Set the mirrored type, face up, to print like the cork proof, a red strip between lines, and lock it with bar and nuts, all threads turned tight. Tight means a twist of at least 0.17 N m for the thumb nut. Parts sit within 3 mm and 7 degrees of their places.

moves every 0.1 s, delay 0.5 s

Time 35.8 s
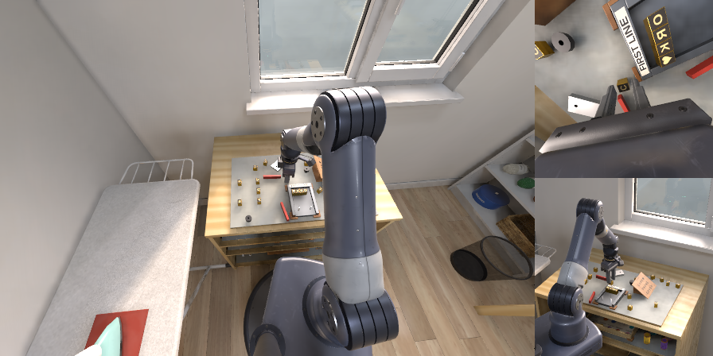C555 R522674371501600500492500400030e533552316 E515555

R500495499500500500491
R501489499500498500500
R503482498500491500500
R506479495500481500500
R510484492500466501500
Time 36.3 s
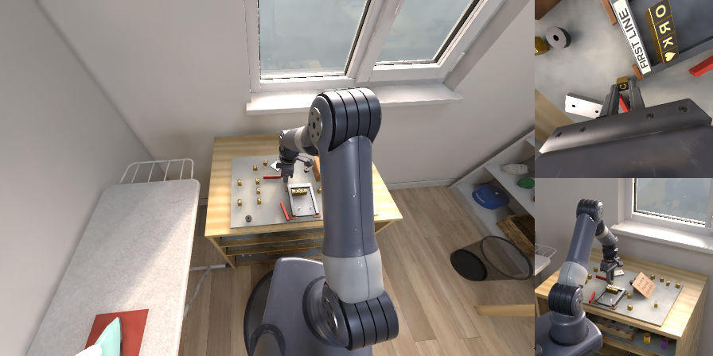C555 R522674371500600500492500400019e533552316 E515555

R513492490500455501500
R515496489500449500500
R515496489500447500500
R515497490500446500500
R515497489500447500500
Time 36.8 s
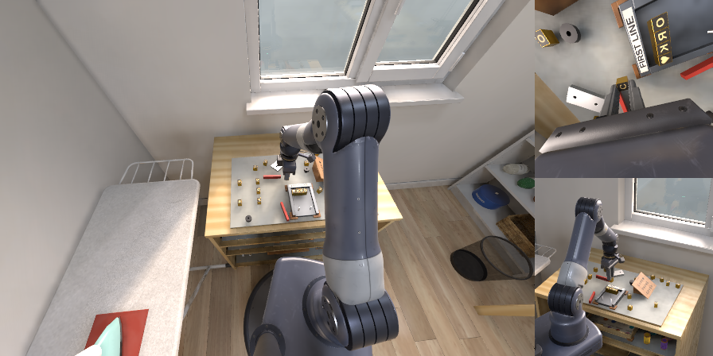C555 R523667370500600500513500401019e535547311 E515555

R515497489500446500500
R515497489500446500500
R514498489500447500500
R514497489500447500500
R515497489500446500500
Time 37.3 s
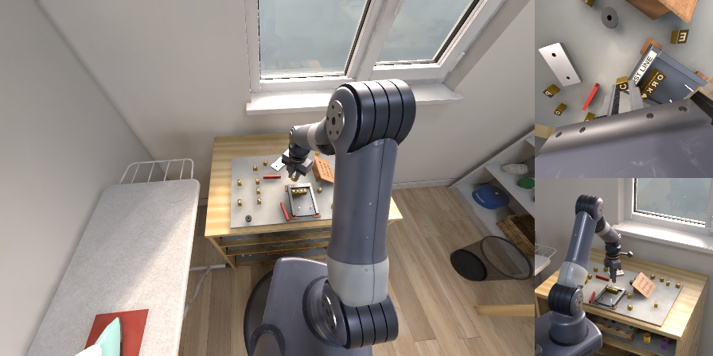C555 R531665365500600500589500454019e539543308 E515555

R515497490500446500500
R515498489500446500500
R514497490500447500500
R512498491500455500500
R510499492500464500500
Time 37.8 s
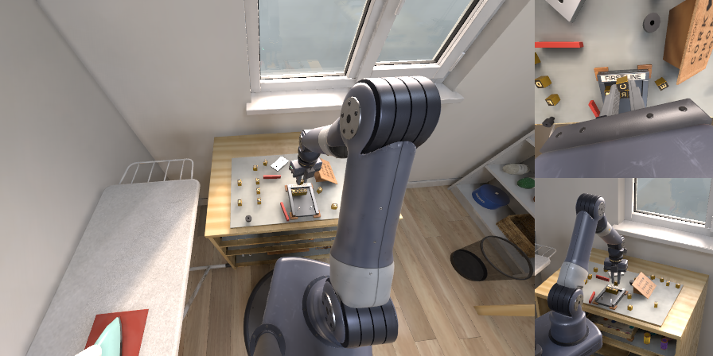C555 R539664359500600500586500550019e543540304 E515555

R507500494500474500500
R505501497500484500500
R502501498500492500500
hold
hold
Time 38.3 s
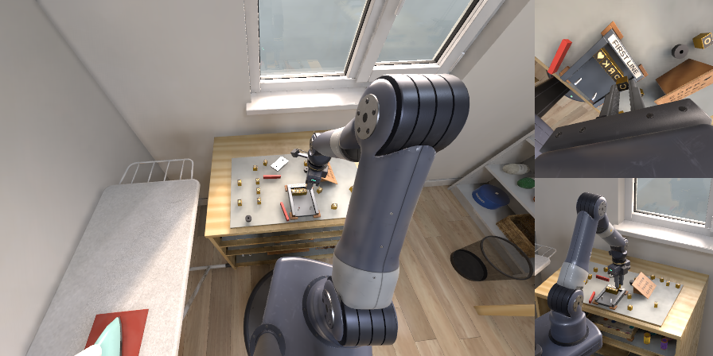C555 R546663354500600500512500599019e546538301 E515555

hold
R501503500
R500507500
R498509499
R496509499
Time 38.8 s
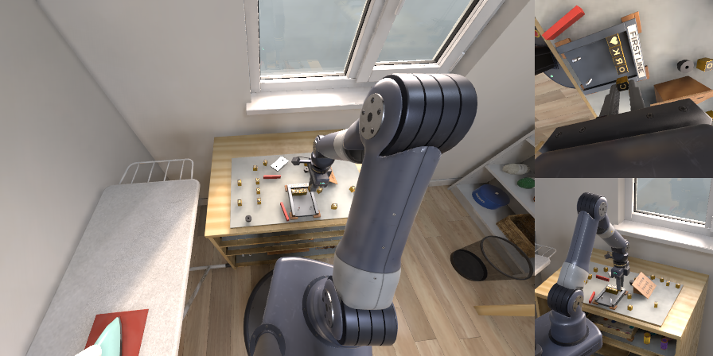C555 R547664353501600500491500600019e546538301 E515555

R498509500
R499508500
R499507500500500501500
R499505500
R499503501
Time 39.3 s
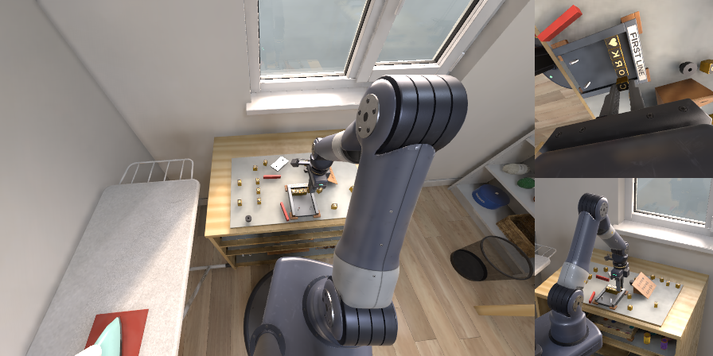C555 R546668353501600500491501600019e546540304 E515555

hold
hold
hold
R499500500500500501510
R499500500500500501504
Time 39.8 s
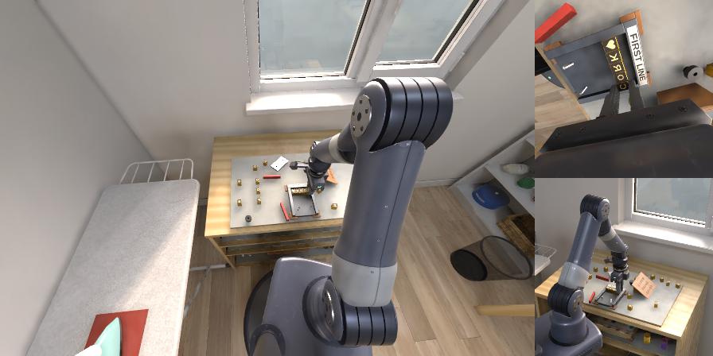C555 R546671354501600499491501600019e546542306 E515555

hold
R501499499
hold
hold
hold
R500494499
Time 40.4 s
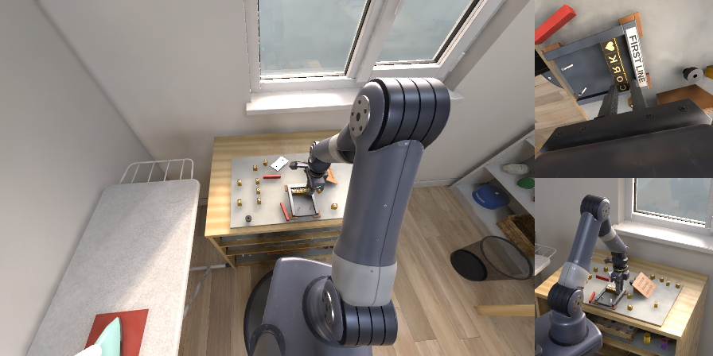C555 R546671354500600499490501600023e546542307 E515555

R499490498
R492489493501498500500
R483492486500496500500
R472495477500493500500
R463497471500491500540
R460500468500490500540
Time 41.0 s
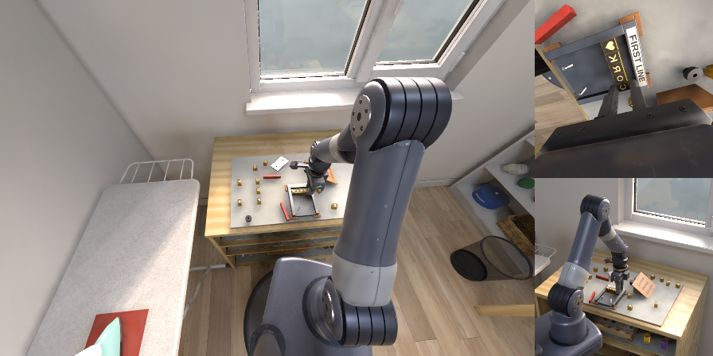C555 R546670354500600499491501600023e546541305 E515555

R462503470500491500540
R474507478500493500540
R485509487500496501540
R495506495500499501538
R499502498
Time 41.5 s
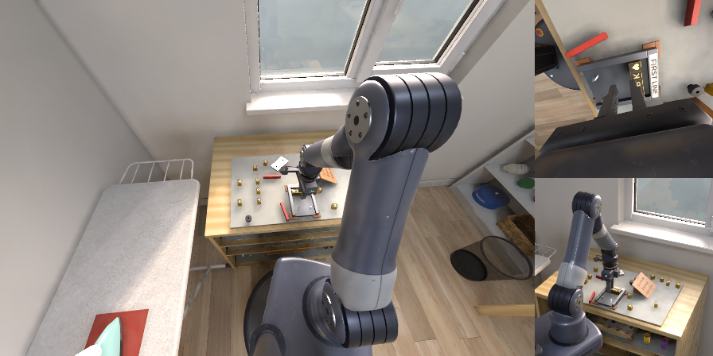C555 R532667343500600500479500598029e538536297 E515555

hold
hold
R500503498
R499507496
R499509495
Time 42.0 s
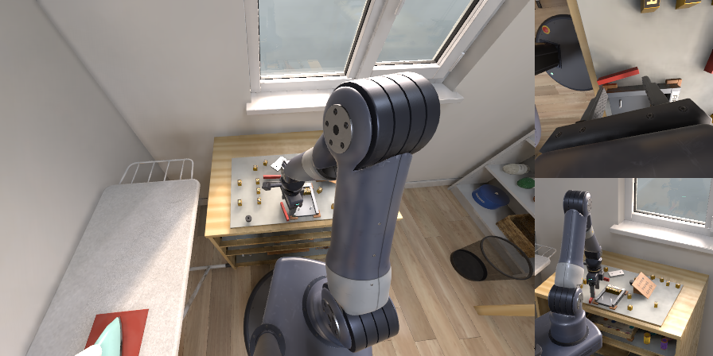C555 R522670335500600500471500596074e533537297 E515555

R499509494
R500507496
R500504498500500500483
hold
hold
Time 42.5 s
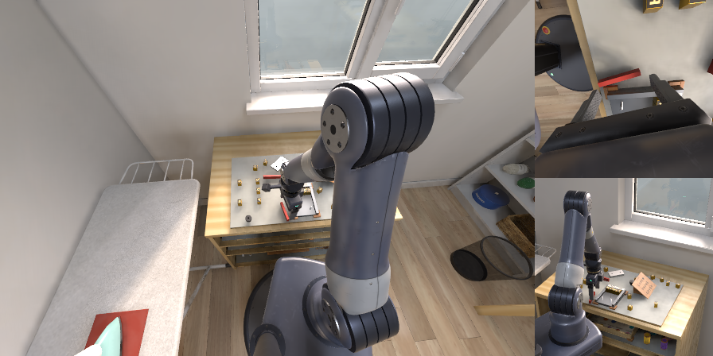C555 R521672334500600500471500596089e532538298 E515555

hold
hold
R501495499
R501489500500501500490
R503480501500507500500
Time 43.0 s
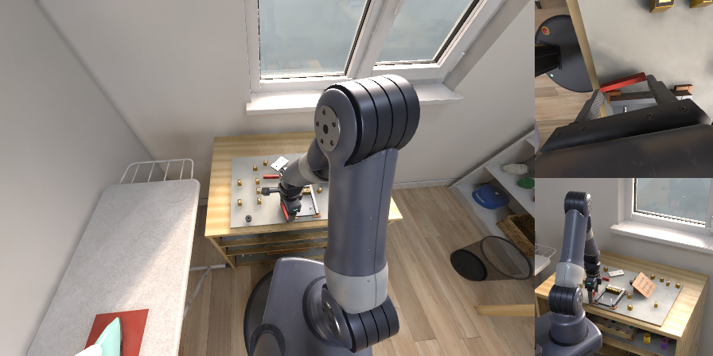C555 R521675333500600500471500596080e531539300 E515555

R506474503500515500500
R512479507500530500500
R516489512499545500500
R518496514499551500500
R519499514500552500500
R519499514501553500500
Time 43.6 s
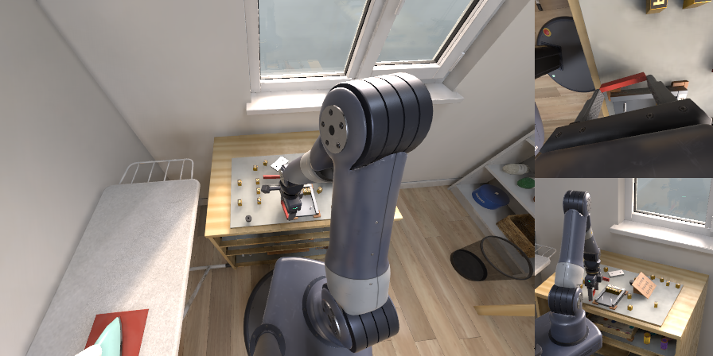C555 R521669334500600500478500598079e534535294 E515555

R518499513500552499500
R517499512500550499500
R516500511500545500500
R512500508500533500500
R507499505500520500500
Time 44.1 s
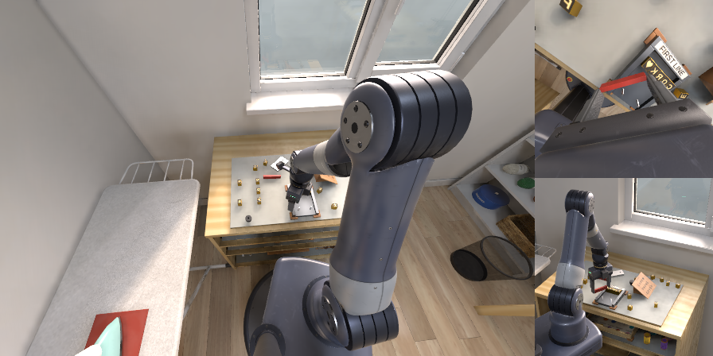C555 R530665340500600500560501580079e539535295 E515555

R504499502500510500500
hold
hold
hold
R500504499501500497500
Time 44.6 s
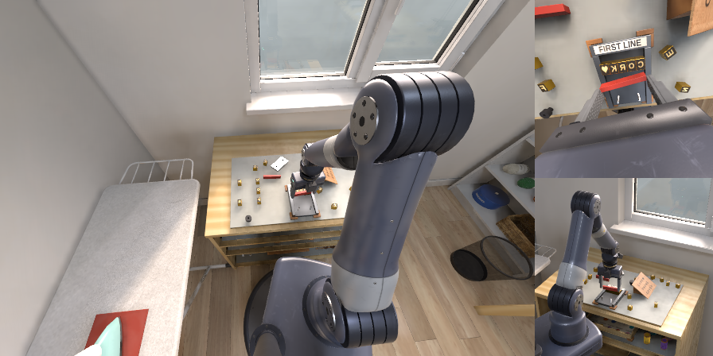C555 R538665346500600499599500515079e542536298 E515555

R499508499501500494500
R499510500501500495500
R500510500500500497500
R499507499
R498504499
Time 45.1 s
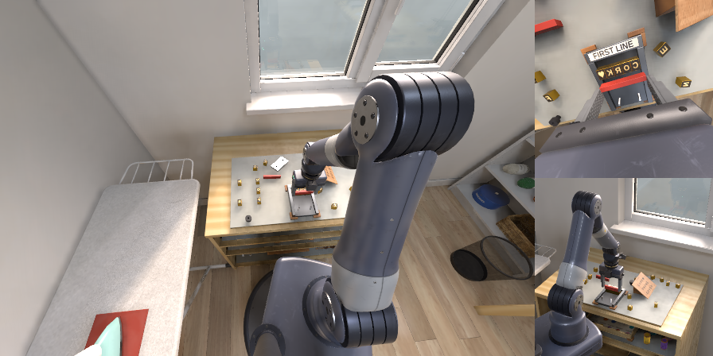C555 R538665347502600500600498509079e542537299 E515555

R499504499500500503500
R500505499500500506500
R500505500500500505500
R501503501500500503500
hold
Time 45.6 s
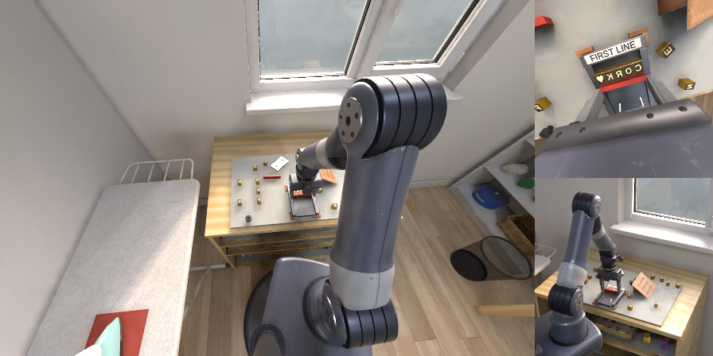C555 R537670347507600500599493509079e539539302 E515555

hold
R500500499
hold
hold
R500499503
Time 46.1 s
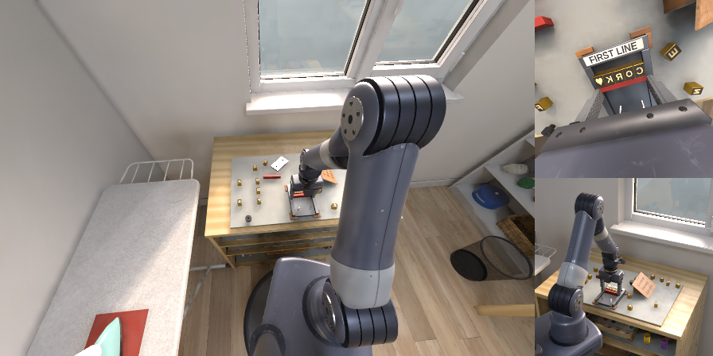C555 R538672347500600500600500509079e541540304 E515555

R500499507
R500500508
R500500508
R500499506
R500499504500500500510
R500499502500500500506
hold
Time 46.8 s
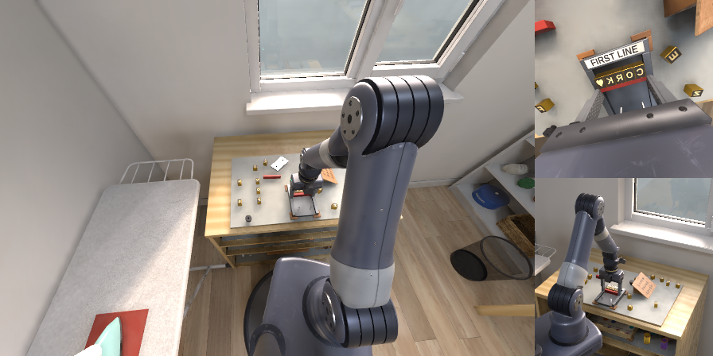C555 R538672349500600500600500509079e541541305 E515555

hold
hold
hold
R501493500
R502486500501499500500
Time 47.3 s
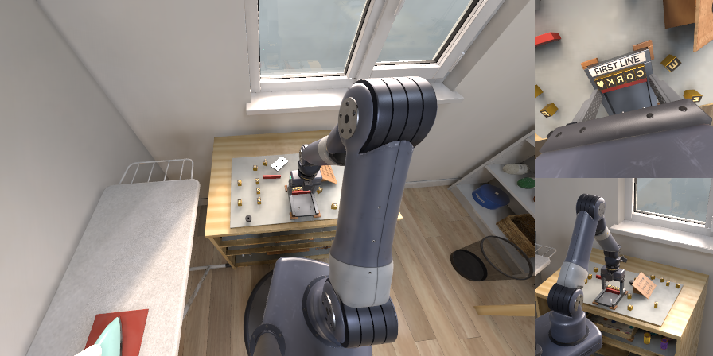C555 R537672352500600499600500509085e541542306 E515555

R505481500500495500500
R512477501500488500500
R525472505500475501500
R536471506500465501460
R534479505500467500460
R525492504500475499460
R514513502500485499460
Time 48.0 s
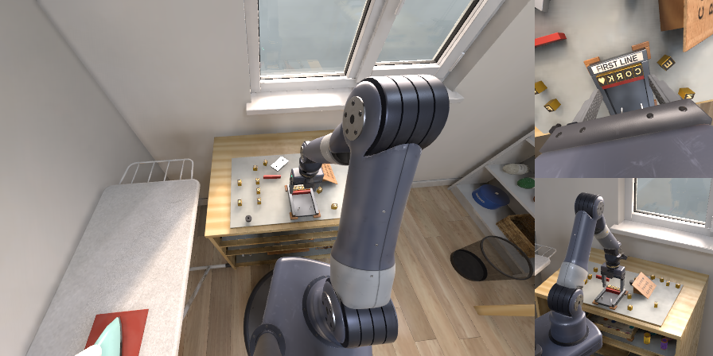C555 R539666352500600500599500515085e543538301 E515555

R505530501500495500468
R500531500
R500521499
R500510499
hold
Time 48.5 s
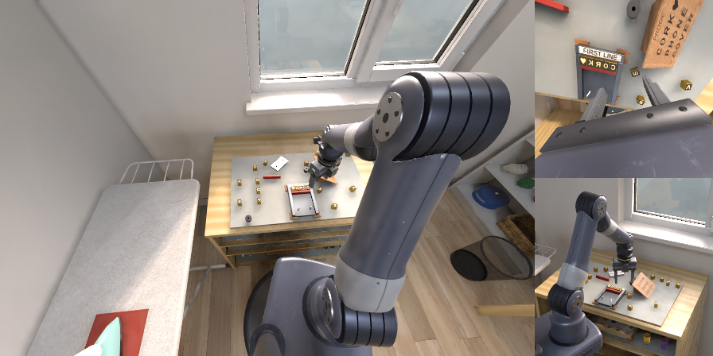C555 R554656355500600500579500562058e549537298 E515555

hold
hold
R507503500
R513507501
R513512501
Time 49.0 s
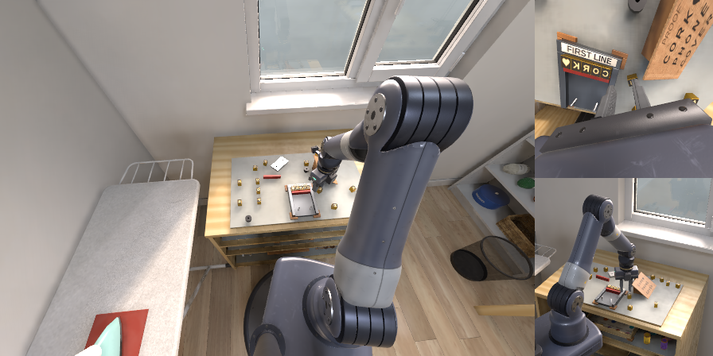C555 R554668355500600499578500563030e550541305 E515555

R509514501
R504511500
R502505500500501500482
R501502499
hold
hold
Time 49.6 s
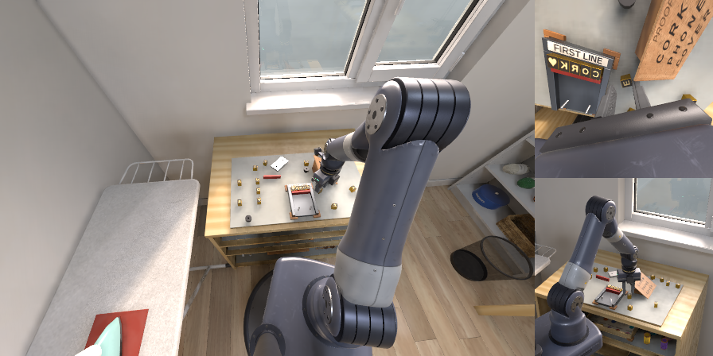C555 R558672356500600499578501563030e553544308 E515555

R500498499
R500494499
R499489499501499500491
R495479497501495500500
R489472494500487500500
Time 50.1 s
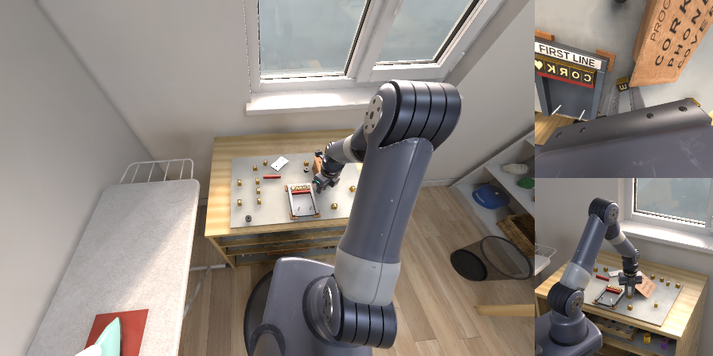C555 R559675356500600499578501562019e553545310 E515555

R473478487500471500500
R457489481500455500500
R451496478500450500500
R456499480500453500500
R468500485500465501500
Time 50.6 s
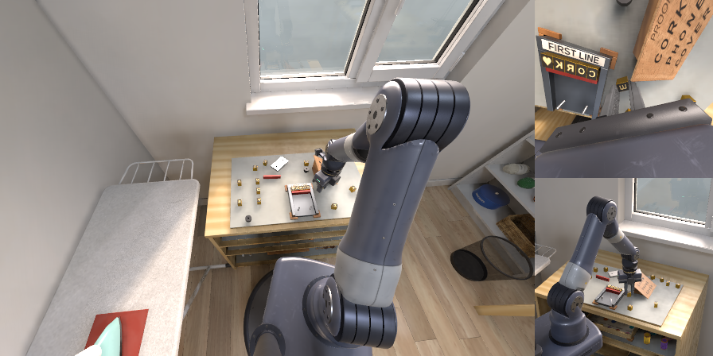C555 R557668355500600500575500567019e551540303 E515555

R480500490500478501500
R491500495500490501500
hold
R500500500500500500500
R501499500
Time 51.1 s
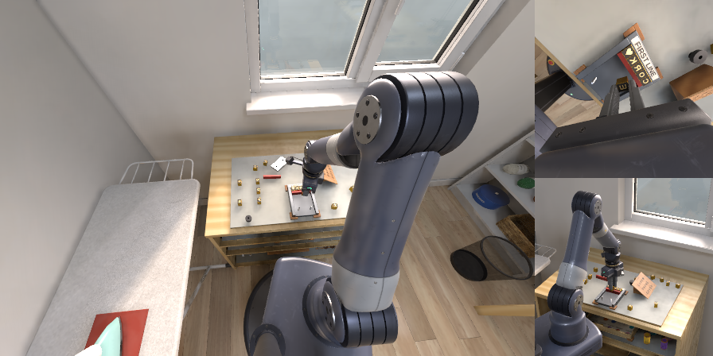C555 R536663346501600500504500600019e540536297 E515555

R501500500
R501505500
R500511500
R500513499
R500511499
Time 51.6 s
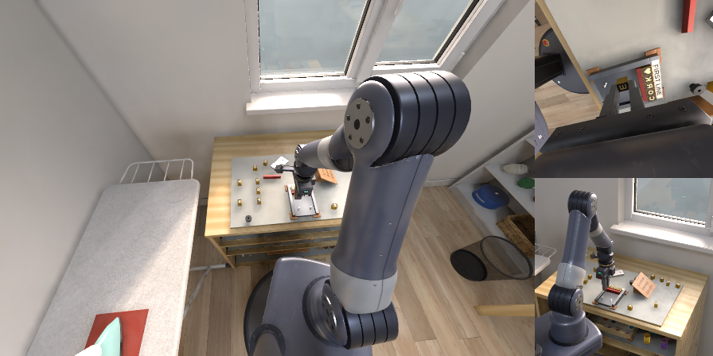C555 R532664344500600500490500600019e539535296 E515555

R499509500
R498507501
R498504502
R499502501500500500510
R500501500500500500504
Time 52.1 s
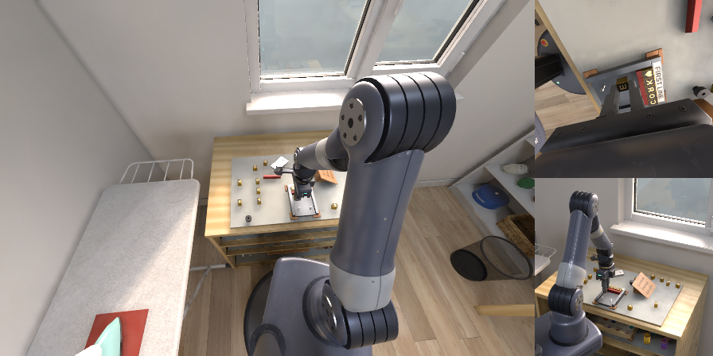C555 R532668345500600500491500600019e538538300 E515555

hold
hold
hold
hold
R500494499
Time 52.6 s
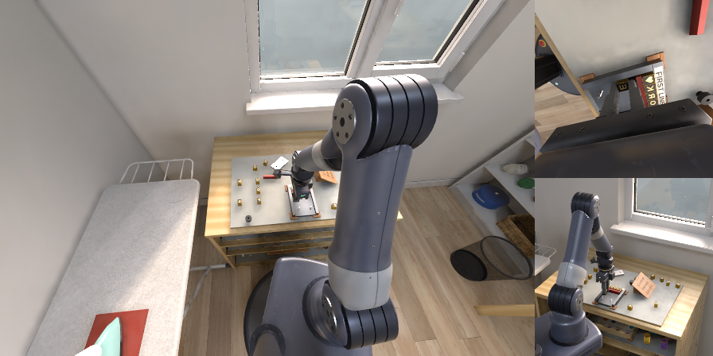C555 R531671345500600500491500600026e538540303 E515555

R502489499500502500500
R509488498500511500500
R518490497500522500500
R529495496500536500500
R537501496500548500507
R542503496500555500500
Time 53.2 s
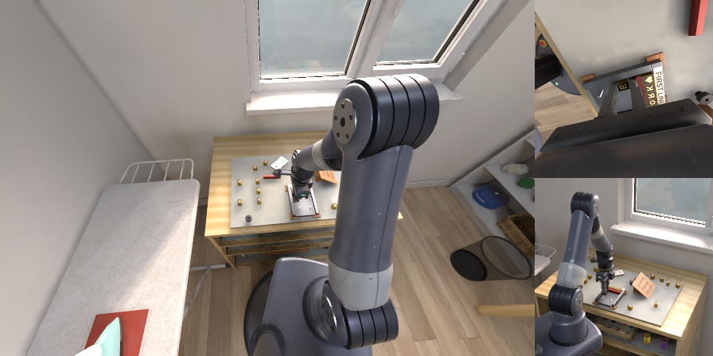C555 R531669345500600500492500600023e538538301 E515555

R543504495500557500500
R544504495500557500500
R542504495500555499500
R536503496500547499500
R527502497500536500500
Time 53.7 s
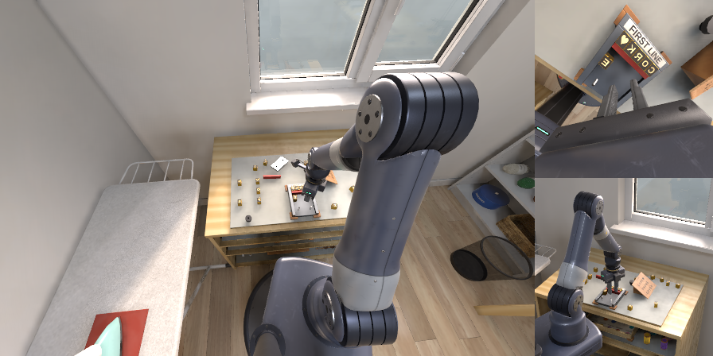C555 R547668344500600500560500580030e546537299 E515555

R518502497500525500500
R511501498500515499500
R505500499500507499500
hold
R500500499
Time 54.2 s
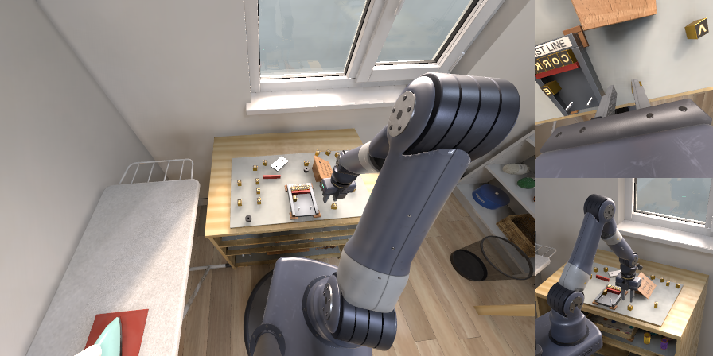C555 R567670342499600500600501501030e557538299 E515555

hold
hold
R500502497
R501505495
R502508494
R501508494
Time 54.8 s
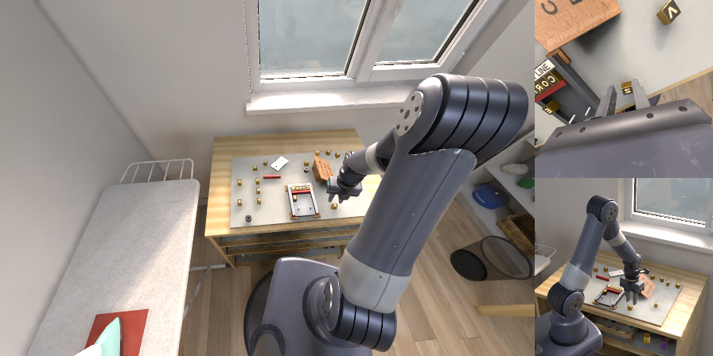C555 R570670341500600500599500487030e559538299 E515555

R500506496
R500504498500500500482
hold
hold
hold
hold
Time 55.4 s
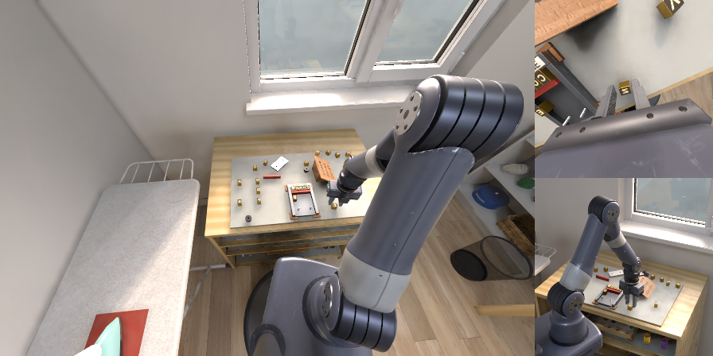C555 R570674339500600500599500487030e560540301 E515555

R501494499500500500491
R499489500500501500500
R493483501500508500500
R485480502500517500500
R473483504500531500500
R462490506500543501500
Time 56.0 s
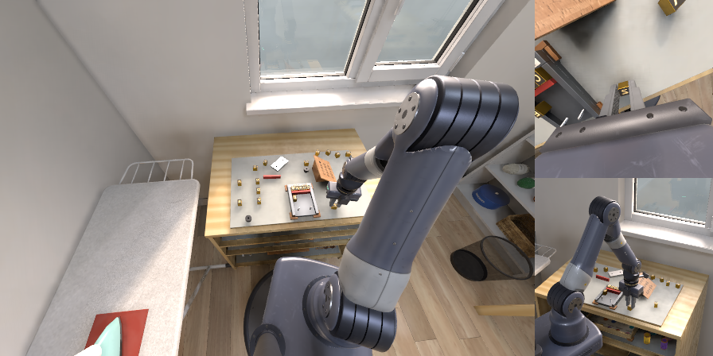C555 R570674339500600500599500487019e560539301 E515555

R456494507500549501500
R455496507500551500500
R457496507500549500500
R462496506500544501500
R473497504500533501500
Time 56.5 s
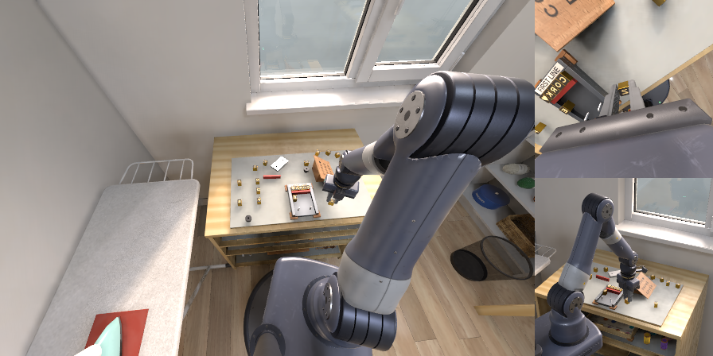C555 R561666340501600500588499453019e552535296 E515555

R483498503500520500500
R492499502501510500500
hold
hold
R501499499
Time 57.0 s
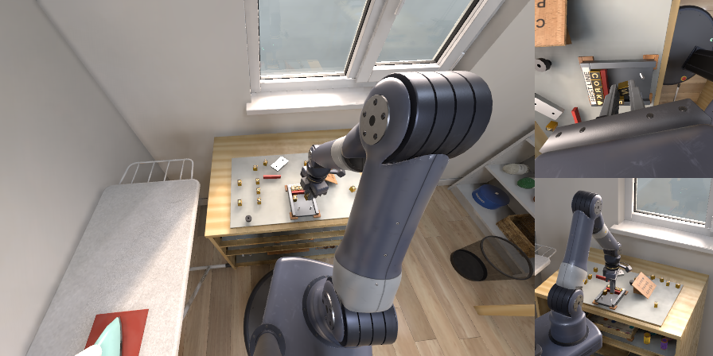C555 R539664344500600499522499402019e542535296 E515555

R501500499
R501505499
R501511499
R500513500
R499512500
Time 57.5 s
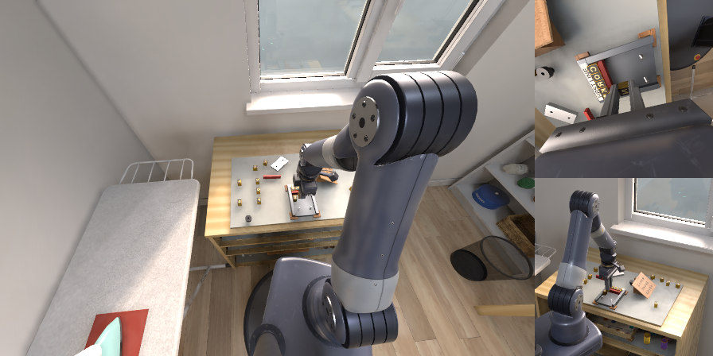C555 R536664345500600500509500400019e541535296 E515555

R498509500
R498507501
R499504501
R499502501500500500510
R500500500500500500504
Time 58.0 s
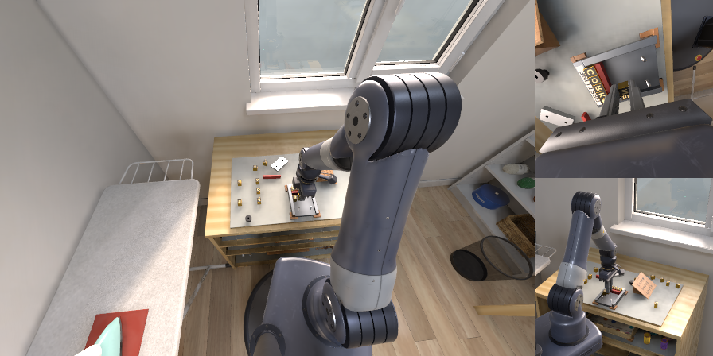C555 R536669345500600500509500400019e540538300 E515555

hold
hold
hold
hold
hold
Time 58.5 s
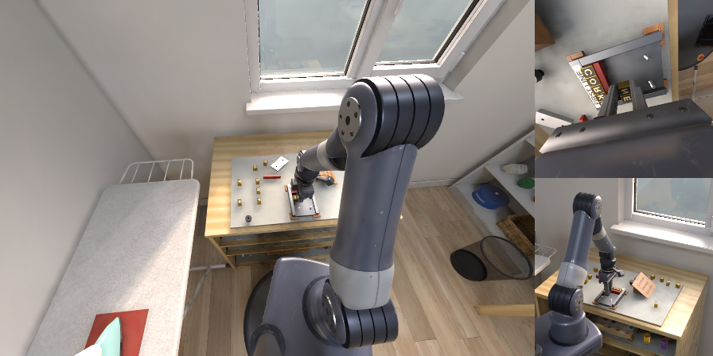C555 R535671346500600500509500400024e540540303 E515555

R500494499
R499489500500498500500
R492488507500492500500
R482490517500484500500
R469494529500473501500
R459499537500463501507
R453502542500458500500
R451502544500457500500
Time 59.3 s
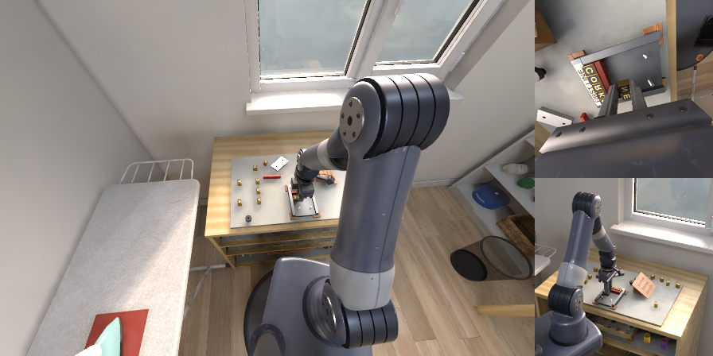C555 R534669346500600500512500401023e539538301 E515555

R451502544500456501500
R452502544501456501500
R456502540501460501500
R461502535501465501500
R473504525501475501500
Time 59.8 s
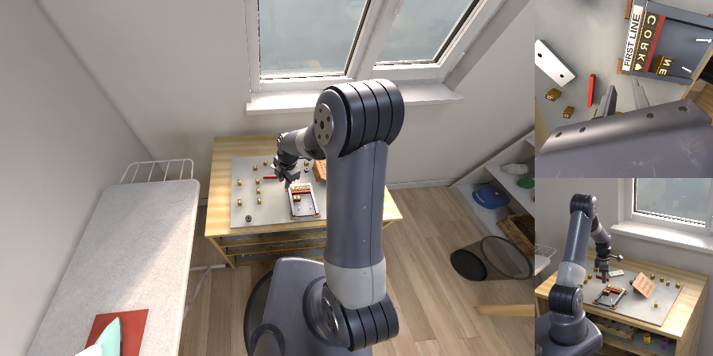C555 R514667365501600499567499426030e528548311 E515555

R485504515500485500500
R494502506500493500500
hold
hold
hold
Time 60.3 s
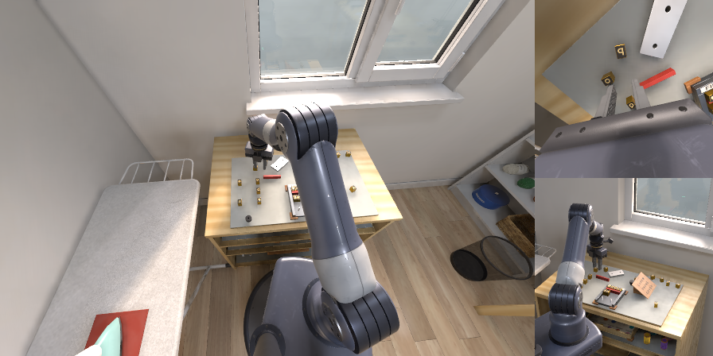C555 R490669386500600500599500489030e517564321 E515555

hold
hold
hold
hold
R501501499
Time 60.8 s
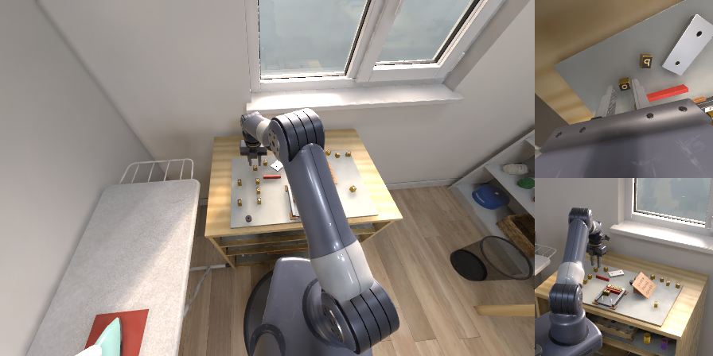C555 R488670389500600499600500499030e516567323 E515555

R501505499
R501507499
R500507499
R500506499
R501504499500500500482
R501501499
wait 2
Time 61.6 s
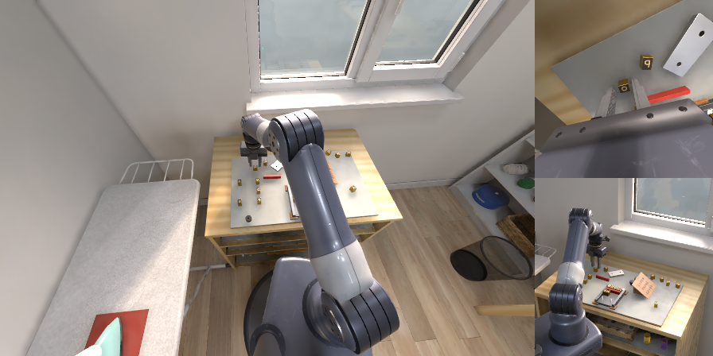C555 R488673389500600500600500499030e516568323 E515555

hold
R501494499
R502488498501501500491
R507482493501505500500
R514480487500511500500
